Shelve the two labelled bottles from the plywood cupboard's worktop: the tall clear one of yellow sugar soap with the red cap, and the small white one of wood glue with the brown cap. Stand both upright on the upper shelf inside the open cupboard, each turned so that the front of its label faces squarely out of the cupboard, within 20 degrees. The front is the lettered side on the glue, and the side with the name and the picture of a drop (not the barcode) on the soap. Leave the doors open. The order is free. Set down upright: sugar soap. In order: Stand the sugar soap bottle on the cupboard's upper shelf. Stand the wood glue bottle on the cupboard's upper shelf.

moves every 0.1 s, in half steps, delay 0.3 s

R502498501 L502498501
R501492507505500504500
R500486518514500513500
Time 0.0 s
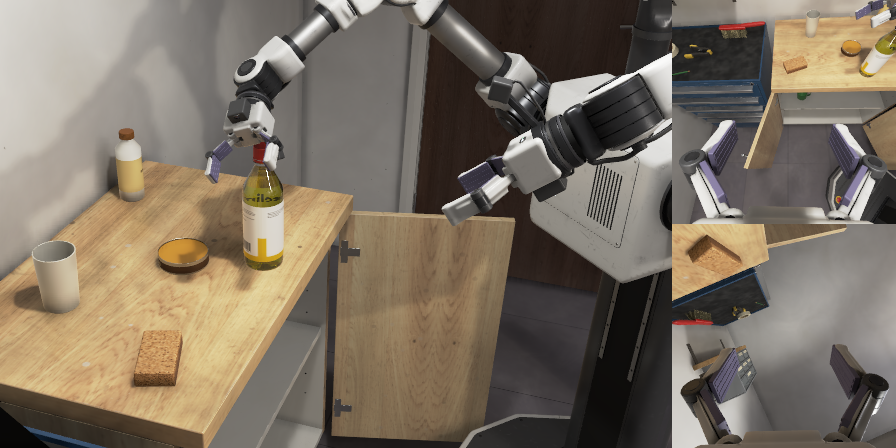C529 R465649564493540408591464478096e530586642 L540615482424562518530509595096e650561507

R500476533525502526500
R494468548535502537500
R490466557543502545500
R487468560545502549500
R485470559545502549500
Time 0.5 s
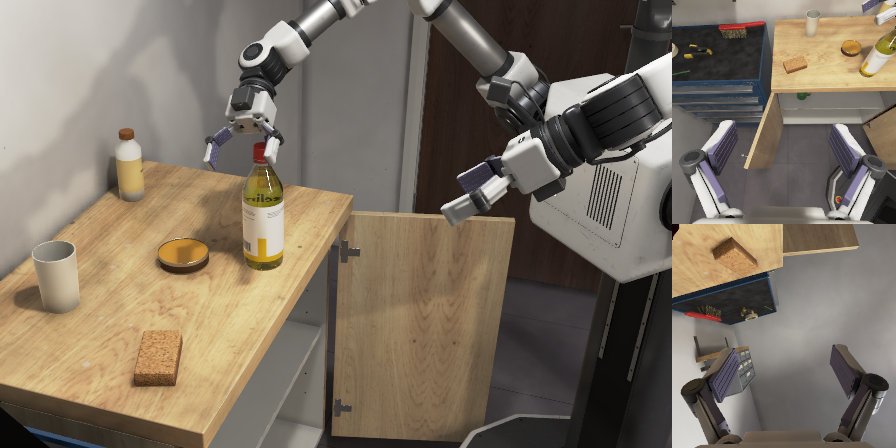C529 R464646569487550415594480473096e534582645 L540615482424562518530509595096e650561507

R484470557545500550500 L502500501
R485470555542496551500
R486470553542494551500
R485470550541492553500
R487472545538488554500
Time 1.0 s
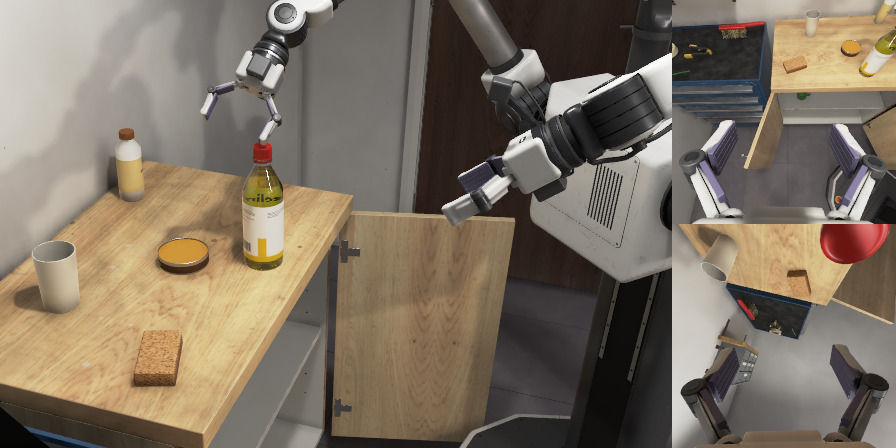C529 R460637585458567438591534476096e547572652 L540615482424562518530509595096e650561507

R487476540534482554500
R488482539529476554500
R491490533524476547500
R495498524516478536500
R498502519509478531500
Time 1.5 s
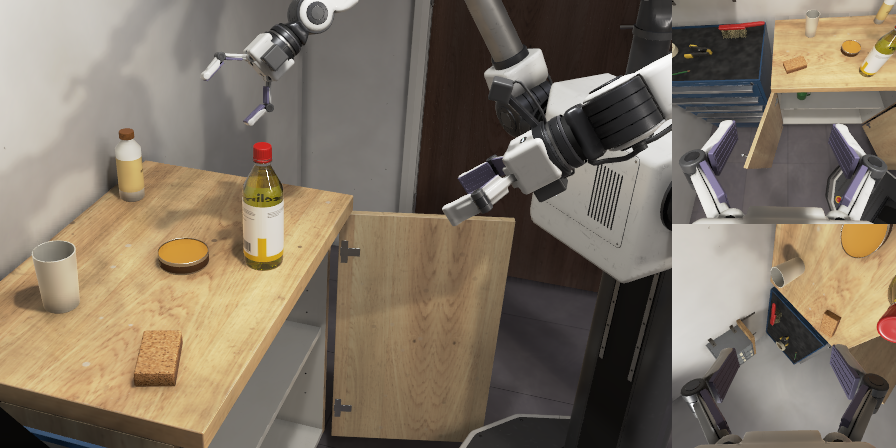C529 R455630597433557452562578505096e554567659 L541615482424562518530509595096e650561507

R500506518507474532500
R504516524506470538500
R509524527504466542500
R515528525501462545500
R517530524500462547500
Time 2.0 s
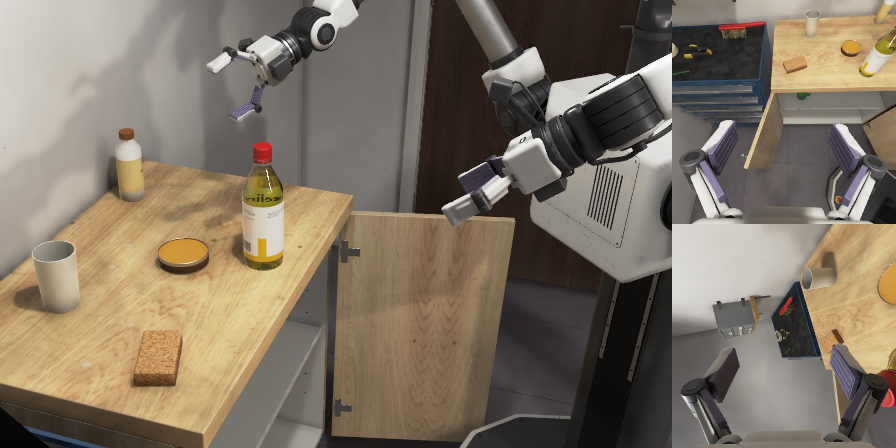C529 R454631603428538442527593526096e551573674 L540615482424562518530509595096e650561507

R523532522501464549500
R527532522503466553500
R532532522507466554500
R532532522512466554500
R531534519518468555500
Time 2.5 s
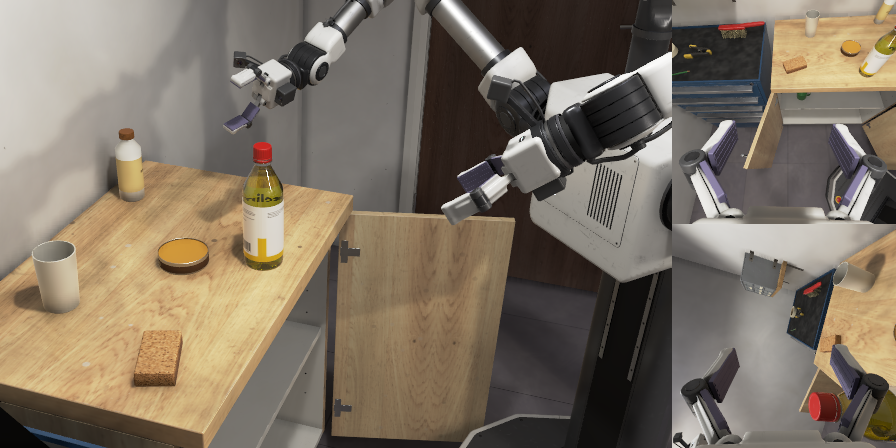C529 R458639610442509419476593528096e542594698 L540615483424562518530509595096e650561507

R528534516522470555500
R527538513526468552500
R524542514529468550500
R522546515534468545500
R519552516538468545500
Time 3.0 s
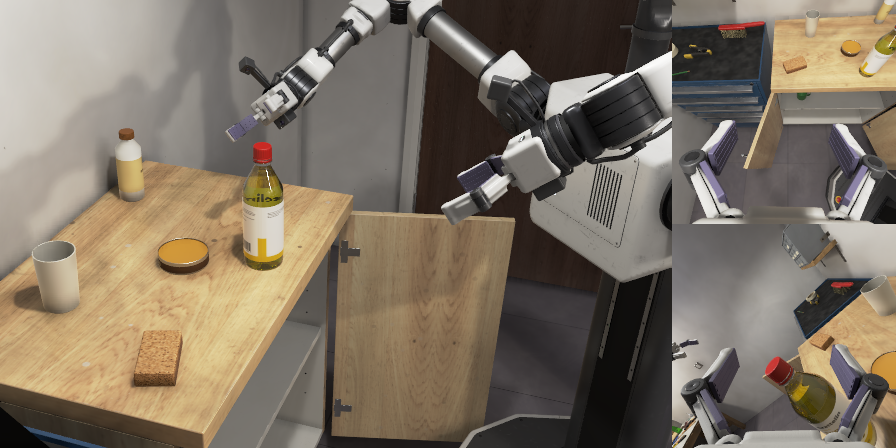C529 R465649616467498406426563524096e538611708 L540615483424562518530509595096e650561507

R516554517540468541500
R514556518542466538500
R510558516543466536500
R505550507537470529500
R503534495524482518500
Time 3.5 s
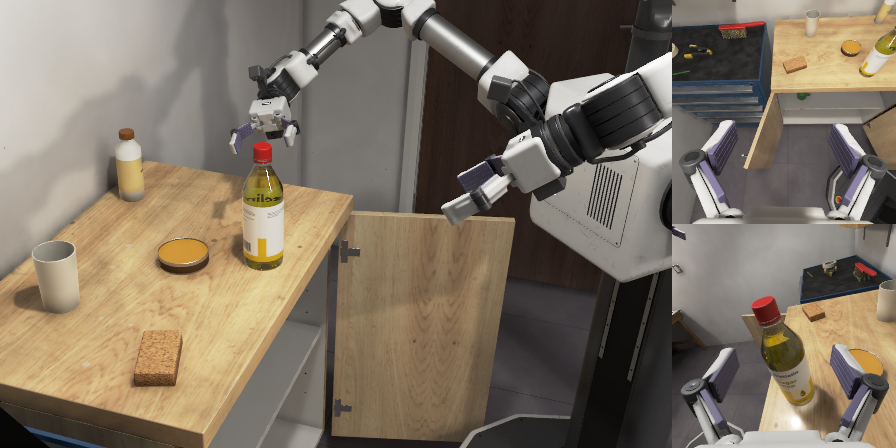C529 R469663621493521403403520511096e535612705 L540615483424562518530509595096e650561507

R503520488514490509500
hold
R504498497502500501500
hold
hold
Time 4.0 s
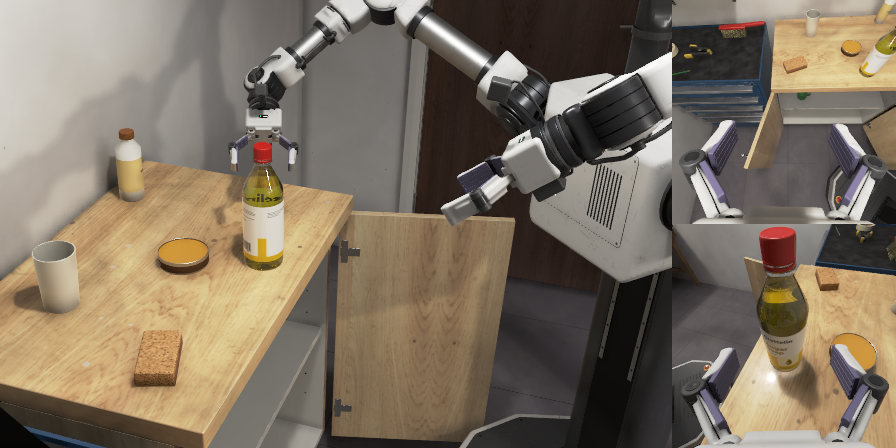C529 R470674621506543410400500494096e529608695 L540615482424562518530509595096e650561507

R503498499
hold
R505496498
hold
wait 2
R505506480
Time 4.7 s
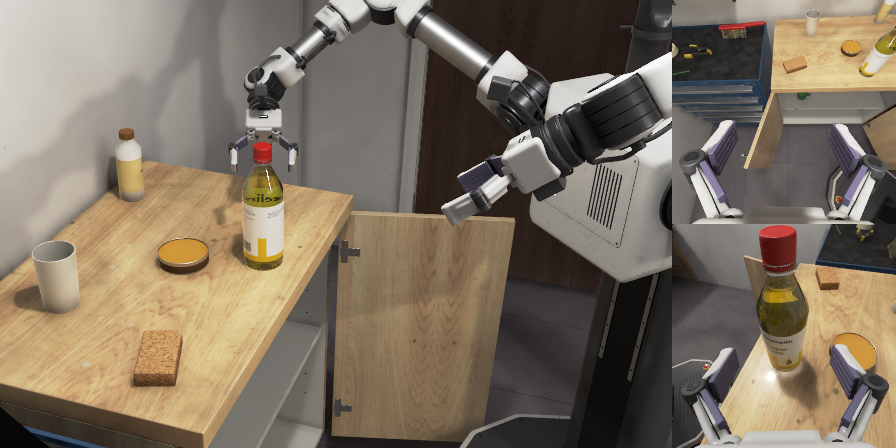C529 R470674621506544410400500494096e529608694 L540615482424562518530509595096e650561507

R507518457
R509528435
R507532426
R507532430
R507528439
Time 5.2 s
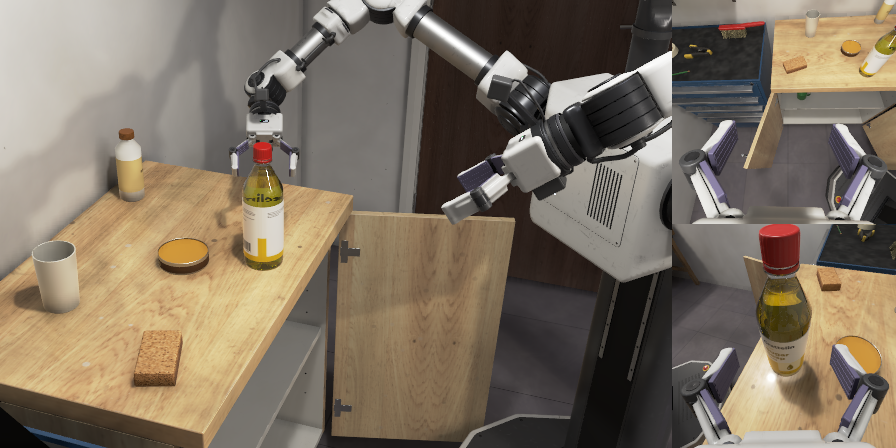C529 R471676616506544410400500494096e527606690 L540615483424562518530509595096e650561507

R507522452
R506516465
R504508478
R503502488
hold
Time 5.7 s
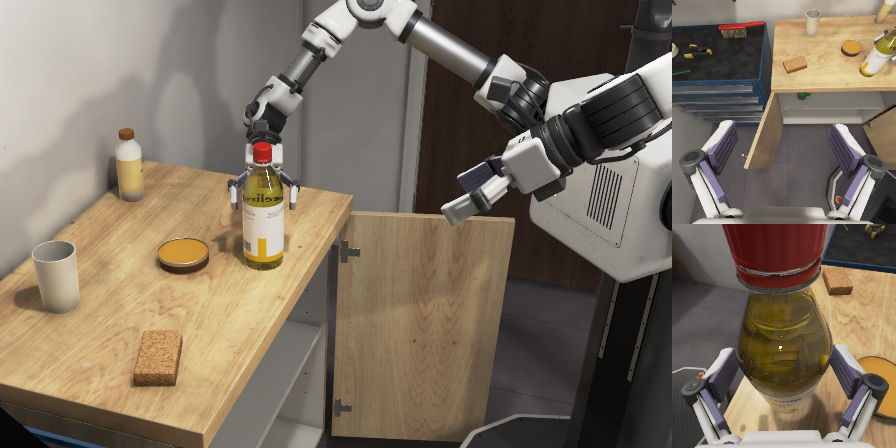C529 R472684600506544410400500494096e520605672 L540616482424563518529509595096e650561507

R503498499
R503498499500500500471
hold
hold
hold
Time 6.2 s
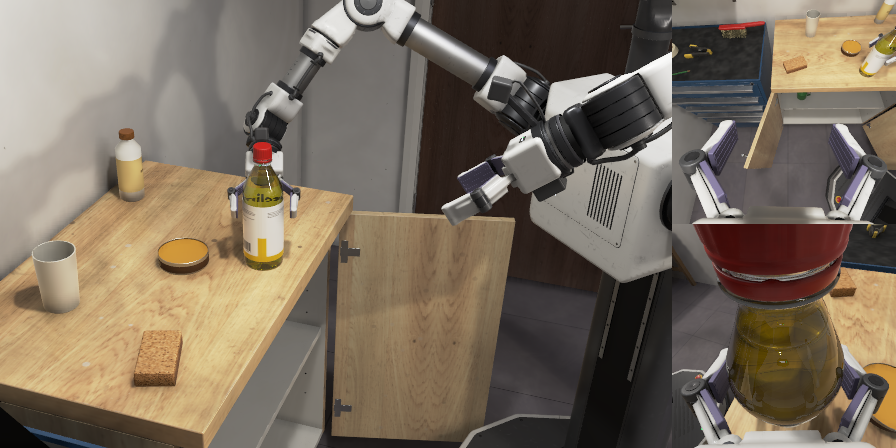C529 R472686596505544410400500494096e519605668 L540615482424562518530509595096e650561507

R504498502
R504486500
R504472500500500500493
R502456501
R504448502500500500504
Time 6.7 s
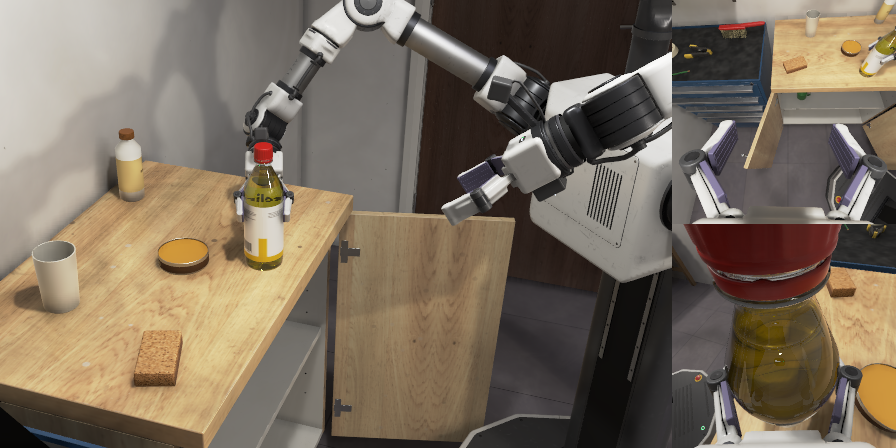C529 R472686596506544410400500494072e519605668 L540615482424562518530509595096e650561507

R504462500
hold
hold
hold
hold
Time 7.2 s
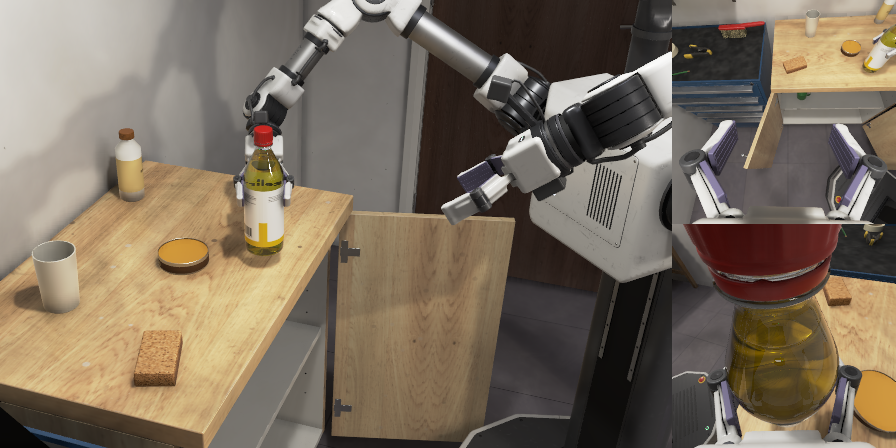C529 R472677596506544410400501494072e523600670 L540615483424562518530509595096e650561507

hold
hold
hold
R515492487502504501500
R529486472502508501500
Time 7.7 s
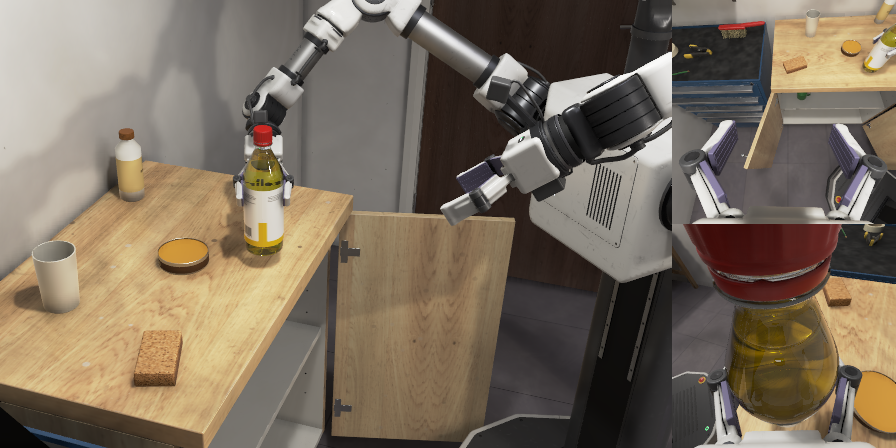C529 R472677596506543410400501494072e522601670 L540615482424563518530509595096e650561507

R551480449500512500500
R568478433500514500500
R575482432502516501500
R574488438500514500500
R571498445500514500500
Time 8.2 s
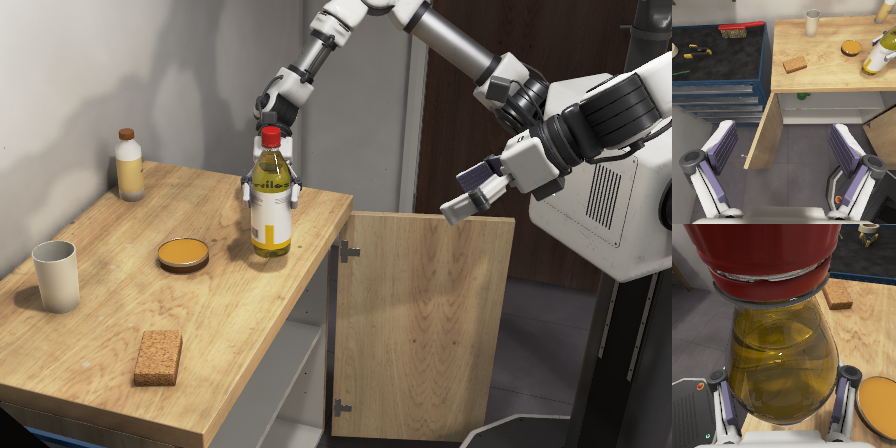C529 R477675590501543410400500499072e525596668 L540615483424563518530509595096e650561507

R566508452500514500500
R560520458500516500500
R558534462501518498500 L504498500
R551554467501522498500
R542572473500526500500
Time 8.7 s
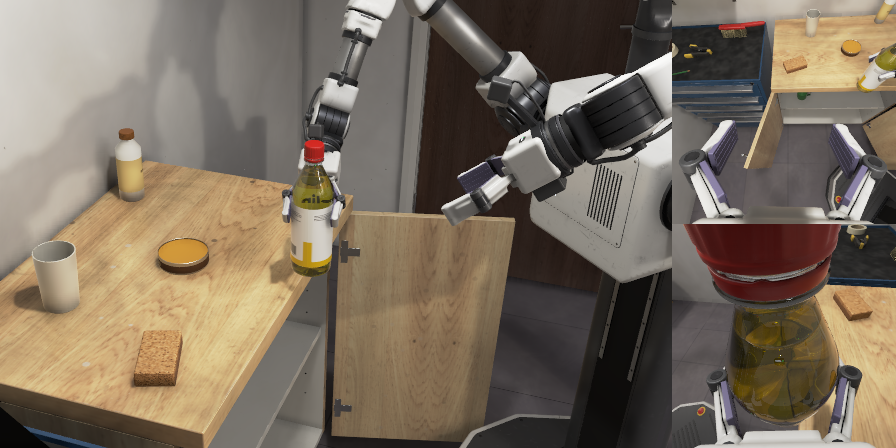C529 R496675573487544411401500514072e532584651 L540615482424563518530509595096e650561507

R530590483502530501500
R521600493502530501500
R512604499501530498500
R506604501501530498500
R503606504500530500500
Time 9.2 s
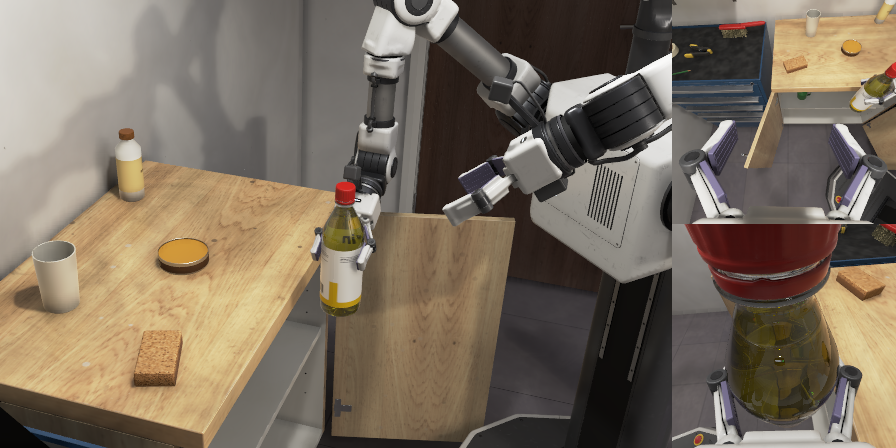C529 R507692565467544416407500537072e533590618 L541615482424563518529509595096e650561507

R500604504500530500500
R495606506501530498500
R492604507501530498500
R489604510501532498500
R484602510501534498500
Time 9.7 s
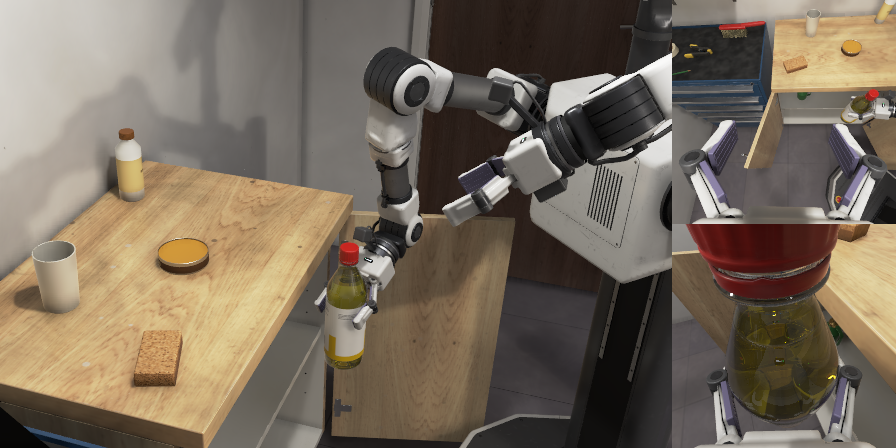C529 R508718565447543427419500558072e531620591 L541615482424562518529509595096e650561507

R476598513501536498500
R467590517501538498500
R458578522501538498500
R450566525499538497500
R442552528499538497500
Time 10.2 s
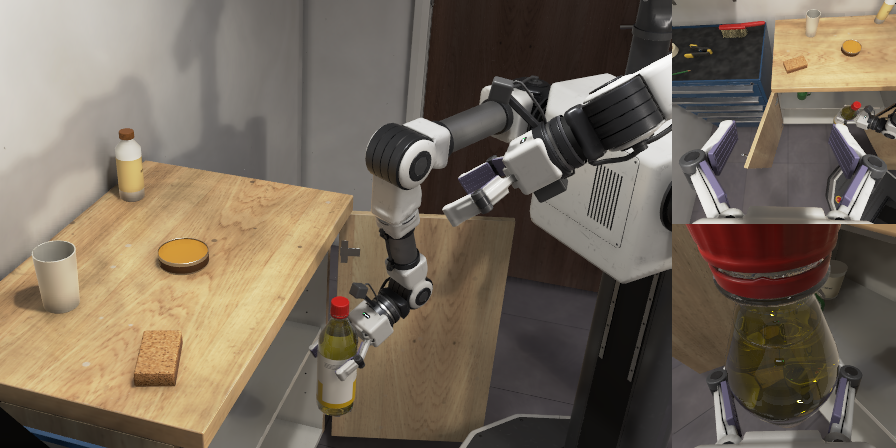C529 R503750567426543448442499581072e533649583 L541616482424562518530509595096e650561507

R433540532499538497500
R428526534498536499500
R423518536500536500500
R416512540500538500500
R414510541498538499500
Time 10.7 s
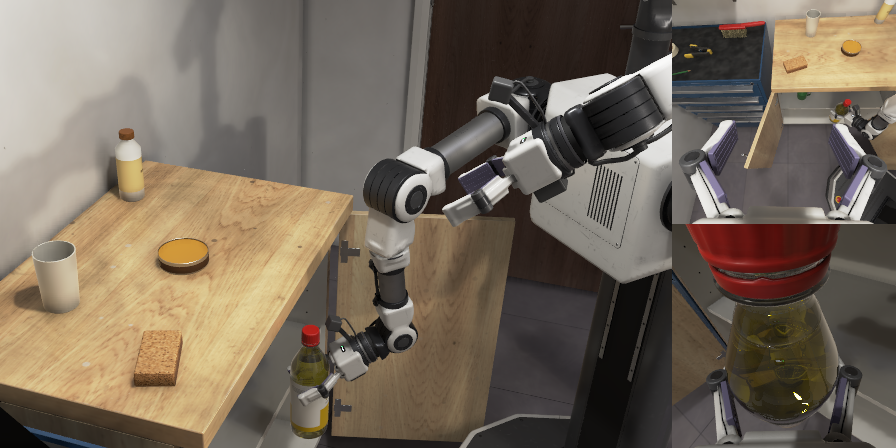C529 R488768573413544477474499597072e532665585 L541616482424562518530509595096e650561507

R414506541498536499500
R417506538498534499500
R429506532498528499500
R445508527497520501500
R463512518497514501500
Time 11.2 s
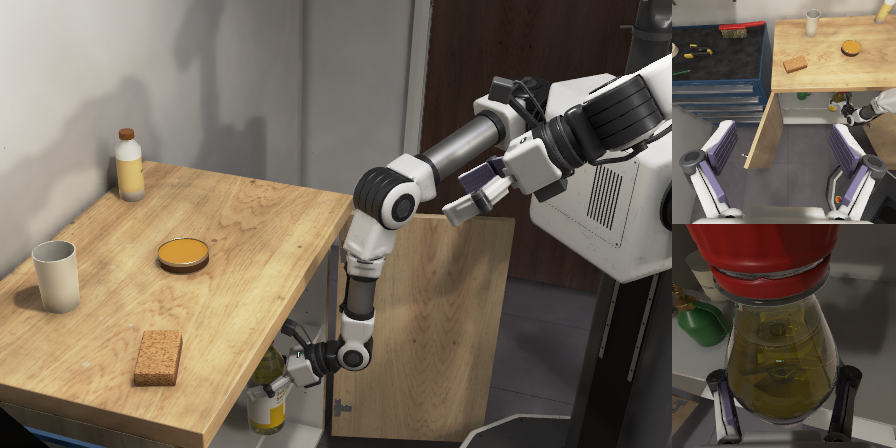C529 R466773583410543508508499600072e528673592 L541616482424562518530509595096e651561507

R477512511498508499500
R486508506
R494502504499500502500
hold
hold
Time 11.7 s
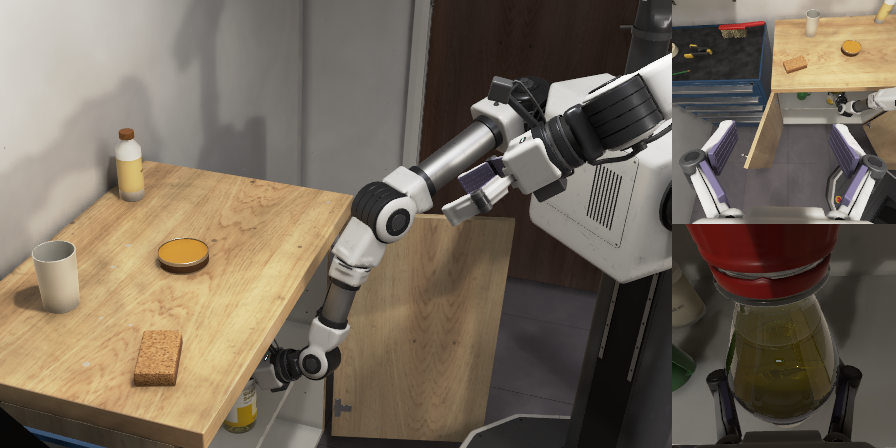C529 R452778589414544524527499596072e528683598 L540616482424562518530509595096e651561507

hold
hold
R501502503500500500524
hold
hold
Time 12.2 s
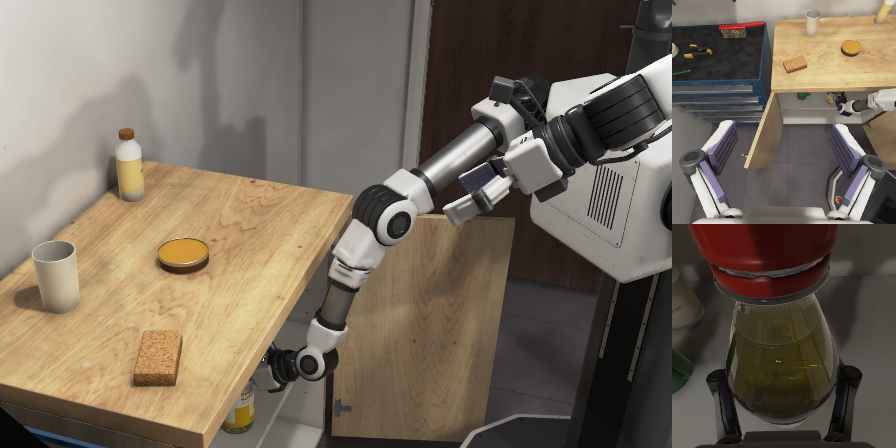C529 R451778589413544524527500596072e529685599 L541615482424562518530509595096e650561507

hold
hold
hold
hold
hold
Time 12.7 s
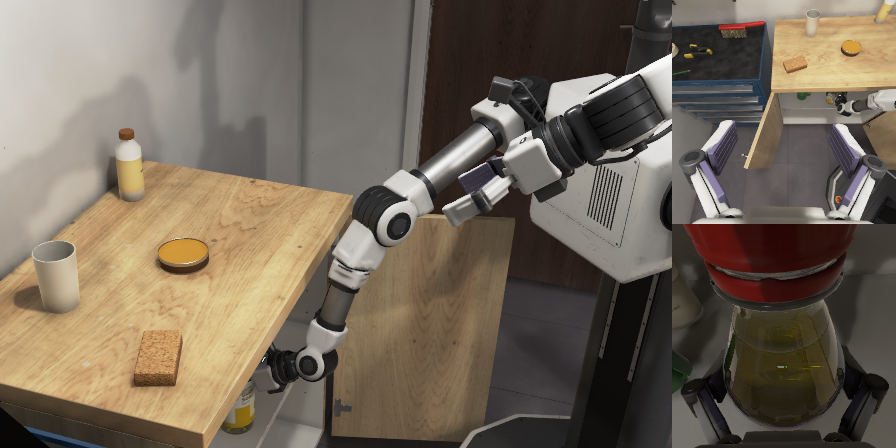C529 R451779589413544524527500596096e529685599 L541616482424562518530509595096e650561507

R501498503
hold
R501498503
hold
hold
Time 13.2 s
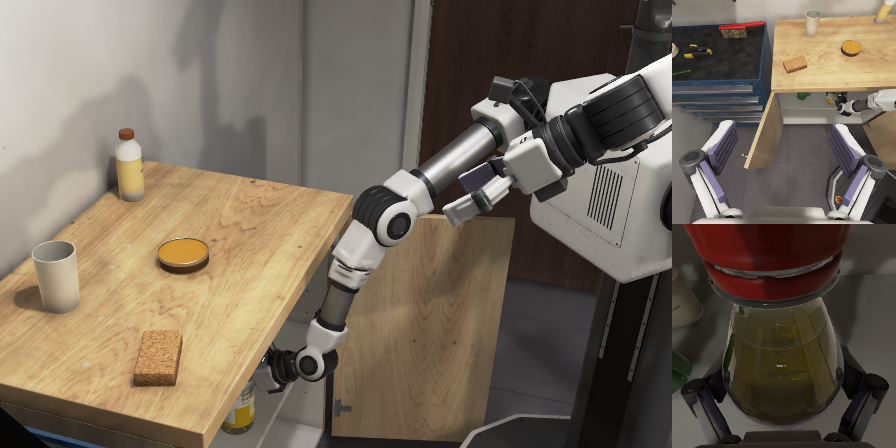C529 R451779590413544524527500596096e529685599 L541615482424562518530509595096e650561507

R509496500
R522496495
R548494488
R572492484
R587488480499500497500
R597482487500500491500
R595468506502500483500
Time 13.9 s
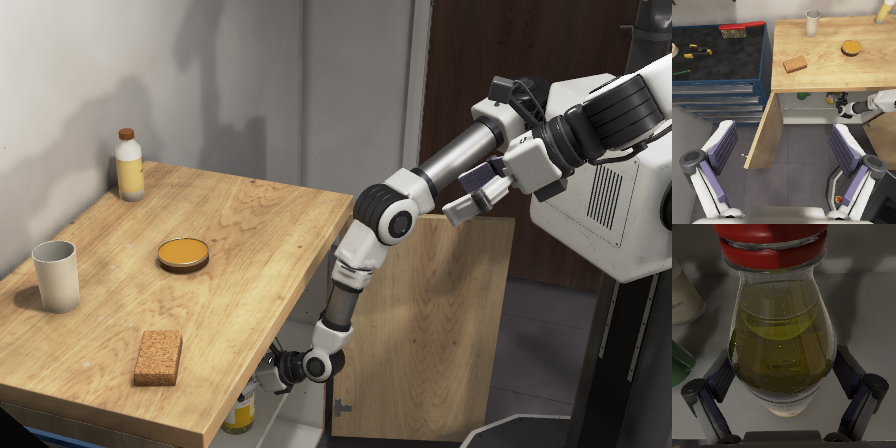C529 R455778589413544524526500596096e529683596 L541615482424562518530509595096e650561507

R586452528503500475500
R578442546503500470500
R571440554501502470500
R568438557500506469500
R566434556498508468500
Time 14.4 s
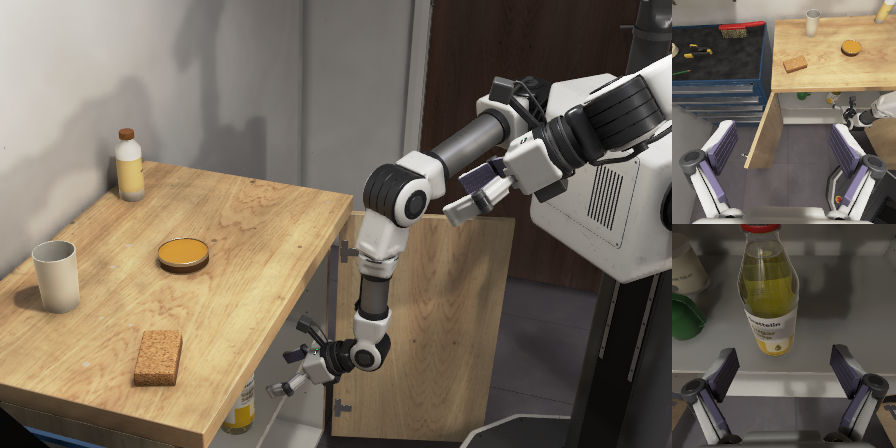C529 R481771588419554523525496597096e533664585 L541616482424562518530509595096e650561507

R562430555496508467500 L501498503
R562426552496508467500
R555420547495508469500
R549412541494508471500
R540408537494506475500
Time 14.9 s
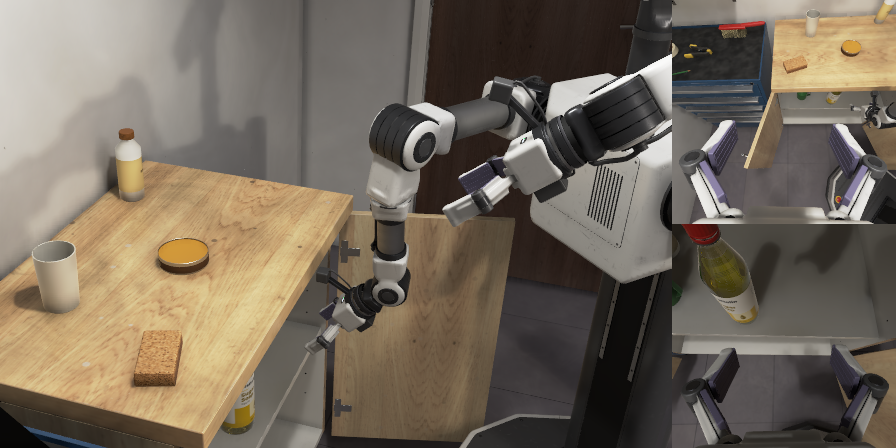C529 R499754602438575523525491596096e534635583 L541616482424562518530509595096e650561507

R533404534493506481500
R524400529493504488500
R512398526493500492500
R490398522491496500500
R466406519490494511500
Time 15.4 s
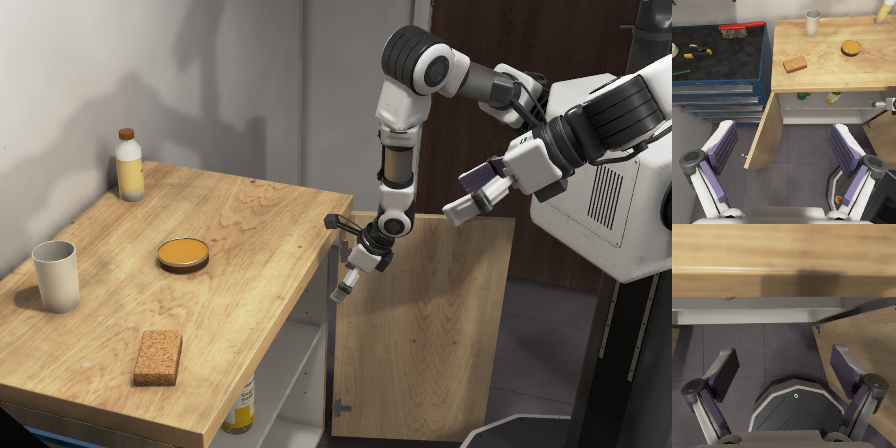C529 R511730612458588522528490595096e538604593 L541616482424562518530509595096e650561507

R439424521495496520500
R416442526499498526500
R406460530502500528500
R399470535506502529500
R399476540508504530500
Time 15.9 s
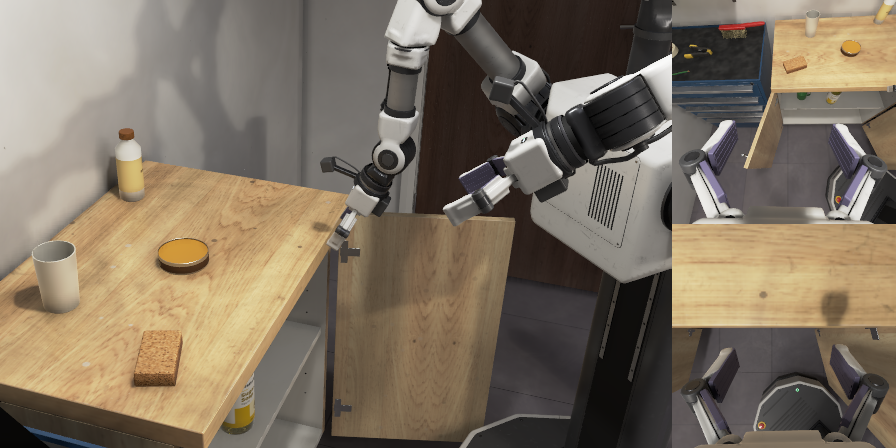C529 R505705618454588513525498597096e543580618 L541615482424562518530509595096e650561507

R401480543508506529500
R404480547508506526500
R405482550508506526500
R404480551508504526500
R404478551506502525500
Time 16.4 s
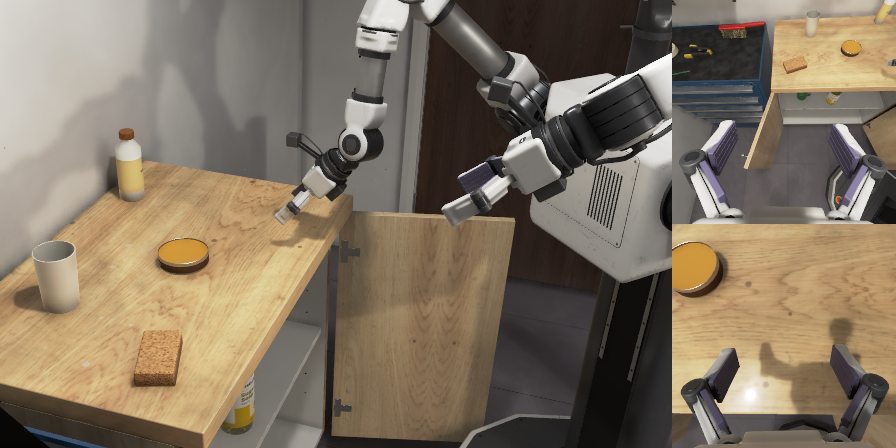C529 R479698627434573518527501596096e532584640 L540615482424562518530509595096e650561507

R407476551505500522500
R409474551505500522500
R409468551505498522500
R410466552505494522500
R411466555506492520500
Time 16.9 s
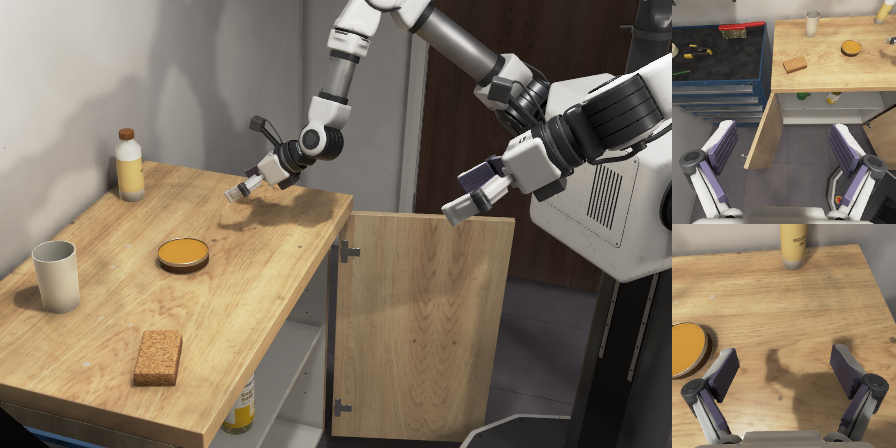C529 R453693640421557523529502596096e524594657 L540615482424562518530509595096e650561507

R414466558507492519500
R417468558507494517500
R424474552508494515500
R443484535506494510500
R466494519
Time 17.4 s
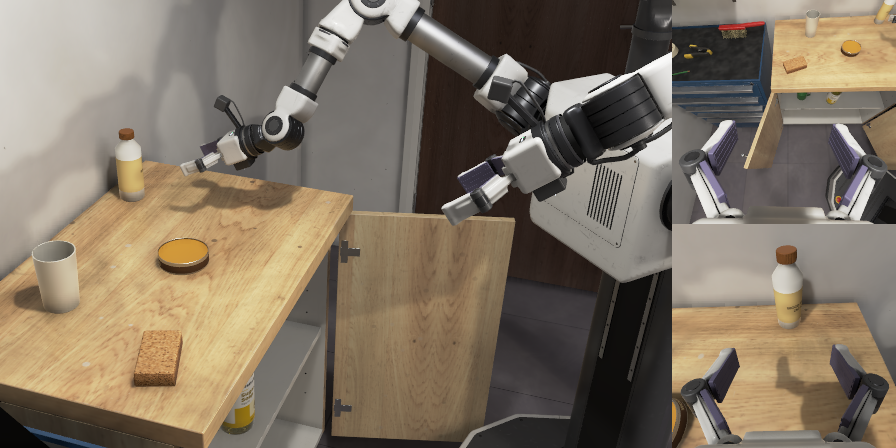C529 R428685654411542521524502597096e521603670 L540615482424562518530509595096e650561507

R485496508
hold
hold
hold
hold
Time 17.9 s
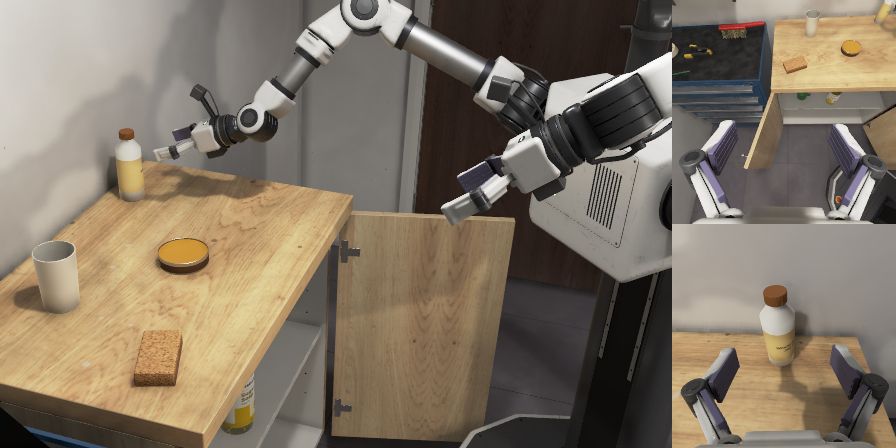C529 R414682662408535519520500598096e518609672 L540615482424562518530509595096e650561507

hold
hold
R504496497
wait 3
R483504498
R461512499
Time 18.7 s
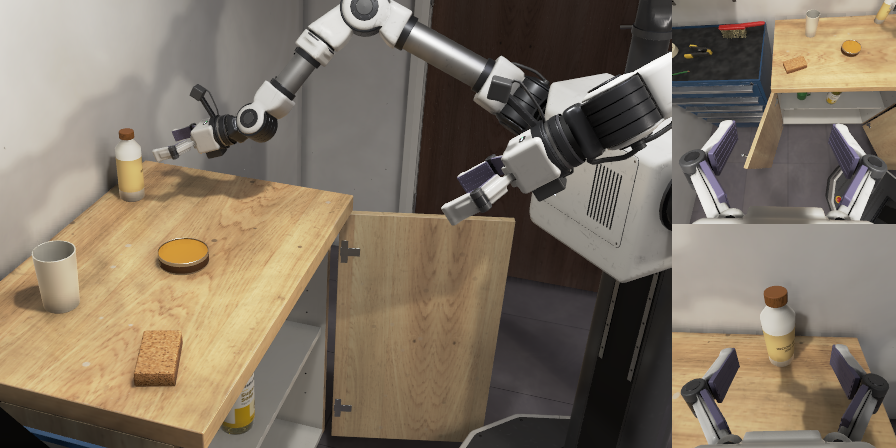C529 R414682662408535519520500598096e518609672 L540615482424562518530509595096e650561507

R441520503
R431524509
R435522511499500502500
R446518512
R460512510
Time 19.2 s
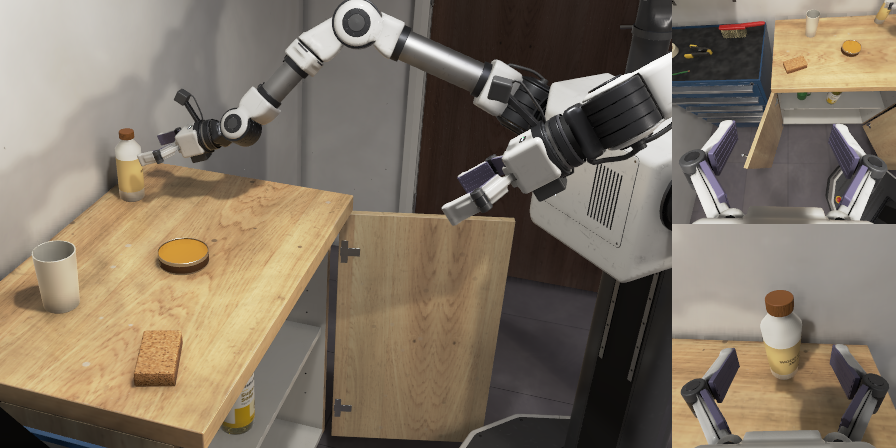C529 R404686662408535519520500598096e514614666 L540615482424562518529509595096e650561507

R472508507
R483504503
R490500502
hold
hold
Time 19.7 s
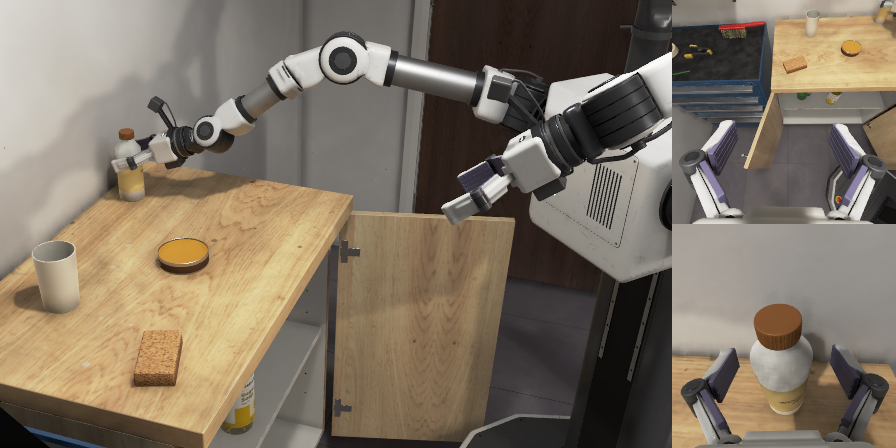C529 R391691665408534519520500598096e509629658 L540615482424562518530509595096e650561507

R504498500500500500460
R504498500500500500460
R504498500500500500460
R504496500502500501476
hold
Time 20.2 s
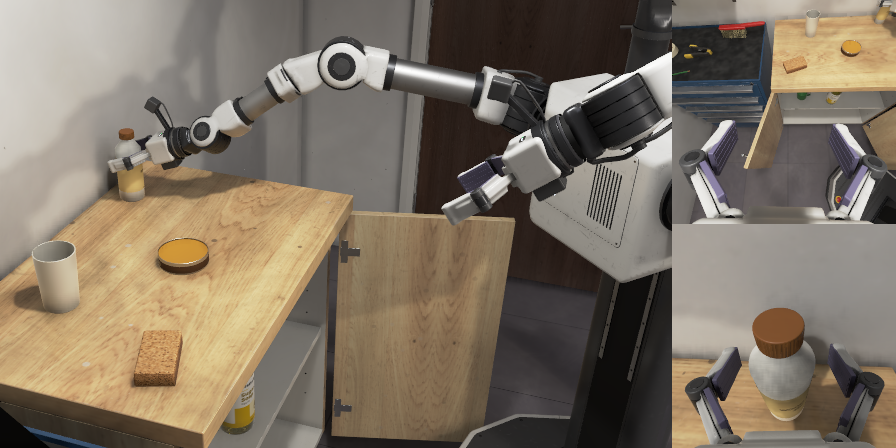C529 R390691665408534519520500598092e508632658 L540615482424562518530509595096e650561507

R504496500500500500500
hold
hold
hold
R503486499
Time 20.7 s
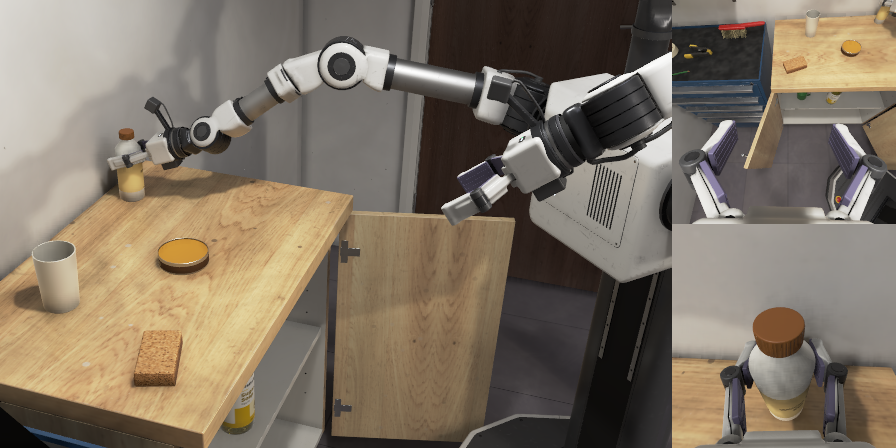C529 R390691665408534519520500598052e508632658 L540615482424562518530509595096e650561507

R503472499
R504454500
R506448501
R507464499
R505484498
hold
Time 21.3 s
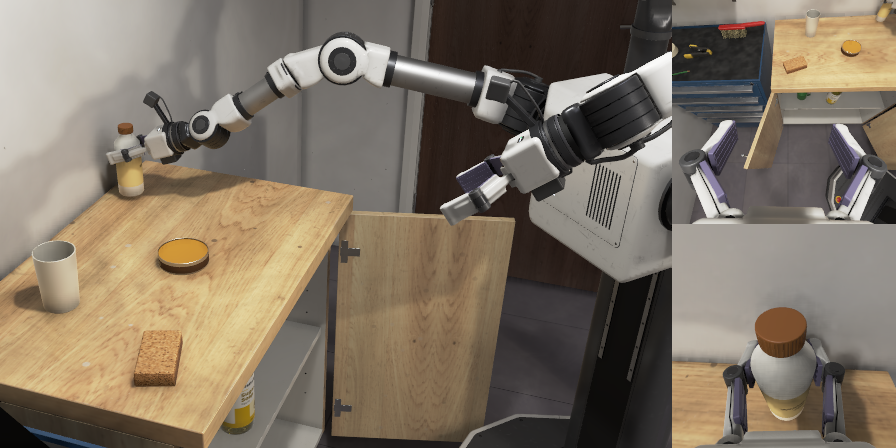C529 R390686665408534519520500598051e509628659 L540615483424563518530509595096e650561507

hold
R518494486500498500500
R534488470500494500500
R555482451499488502500
R570480434499484502500
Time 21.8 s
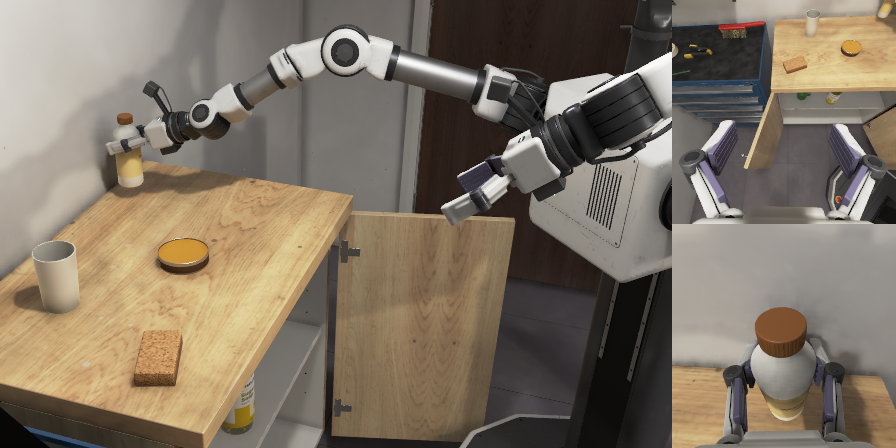C529 R390682665408534519520500598051e510626659 L540615482424563518530509595096e650561507

R577478424500482500500
R578480420500482500500
R578480420500482500500
R578482420500480500500
R580482421500480500500
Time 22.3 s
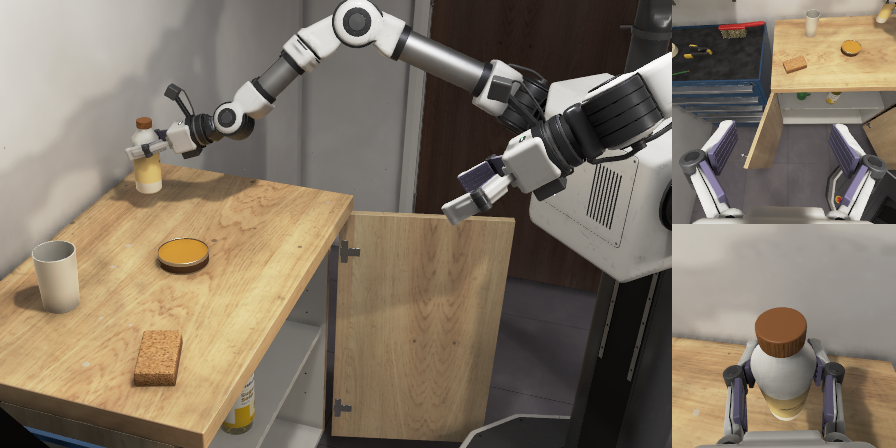C529 R404679651406534509509500600051e515611662 L540615482424563518530509595096e650561507

R580482421500480500500
R578482420500480500500
R578484420500480500500
R580486421500480500500
R583486420500480500500
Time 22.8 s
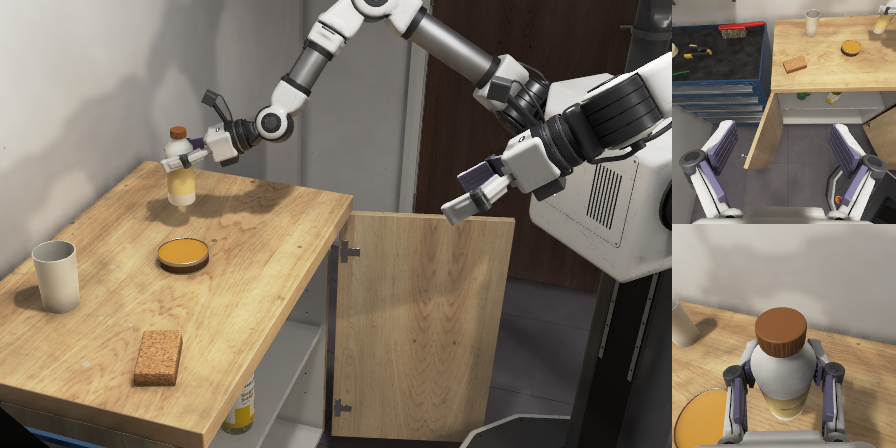C529 R425675630406534493492500600051e522598661 L540615482424563518530509595096e650561507

R582488422500480500500
R582490422500478500500
R582490422500476500500
R583494425500478500500
R585498425500478500500
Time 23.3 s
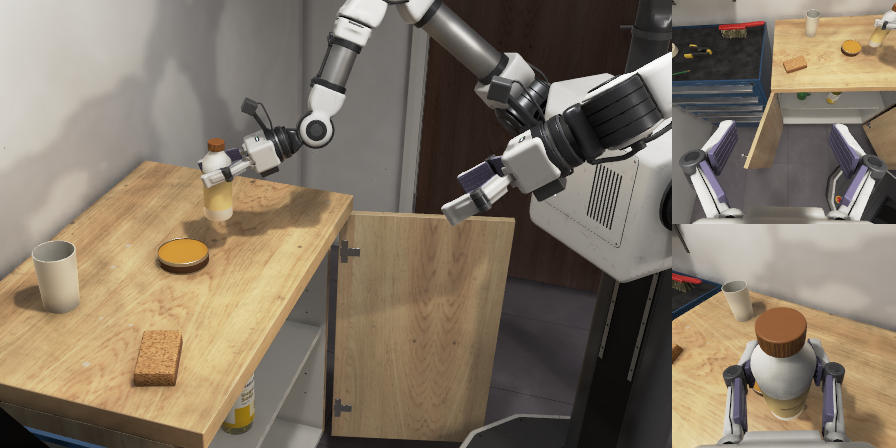C529 R447672609409534476475500597051e529587650 L540615482424563518530509595096e650561507

R587500426500474500500
R588506429500474500500
R590514433500474500500
R591526440500472500500
R590540446498472499500
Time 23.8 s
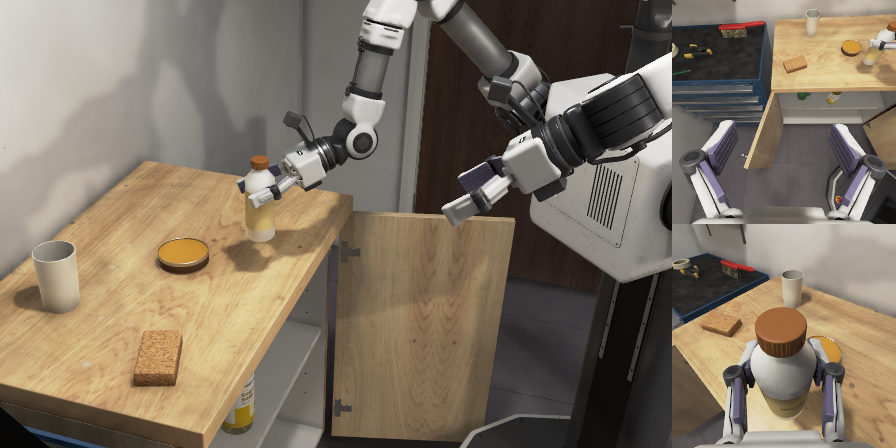C529 R469671589416534458456500590051e539580631 L540615482424563518530509595096e650561507

R583558458498476499500
R577572470500480500500
R562586486500486500500
R550596498
R538602509501502498500
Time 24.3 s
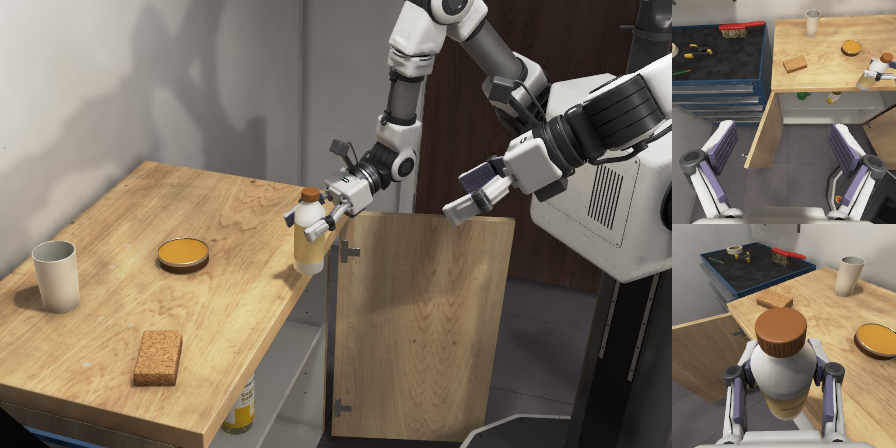C529 R492680573427534441437500578051e546584607 L541615482424562518530509595096e650561507

R528604516501508498500
R522604519500514500500
R516606523500518500500
R509604527500522500500
R503604530500526500500
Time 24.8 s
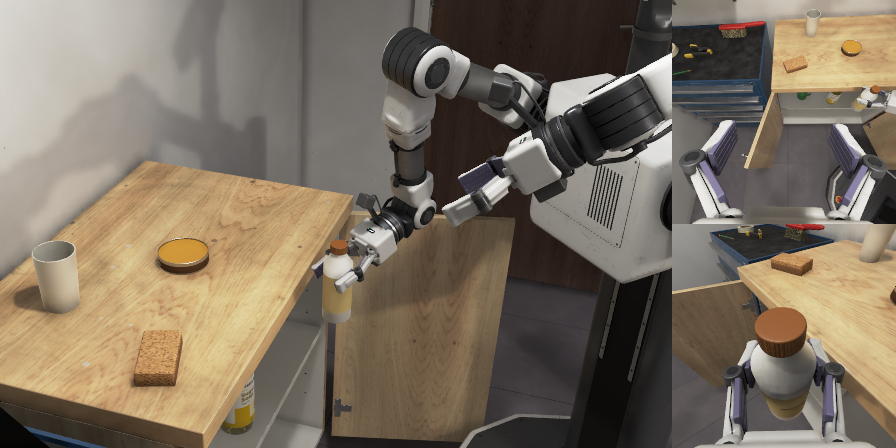C529 R504703572429534438434500575051e537611590 L540616482424562518530509595096e650561507

R499604535501530498500
R494598539501534498500
R490592544501536498500
R486586547501538498500
R481578549500540500500
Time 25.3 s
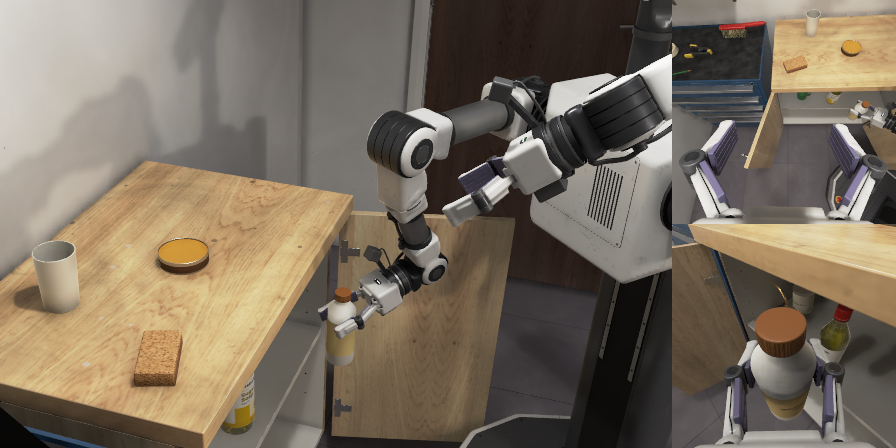C529 R506735580417534455452500588051e533644583 L541616482424562518530509595096e650561507

R479568548498538499500
R477558549499538497500
R474548550501540498500
R471540551501540498500
R470534552499538497500
